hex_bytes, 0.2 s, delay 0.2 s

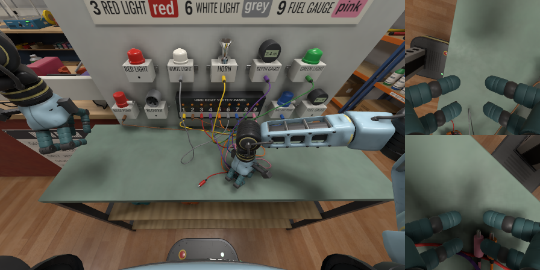R 153 501 224, 11 99 -13, -75 0 -66, 22, tips 19 -19 109, 19 19 109, -19 17 106, -19 -19 109. L -327 283 231, 0 100 0, -27 0 96, 25, tips 19 21 109, 19 -21 109, -19 -21 109, -19 21 109. Base. Head 0 48. Camera 504, 0 74 67, 100 0 0

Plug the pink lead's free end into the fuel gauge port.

8007FE805800800800CD28008008008008008008008008008008008007FE804801800800800C53800800800800800800800800800800800800800800800800800
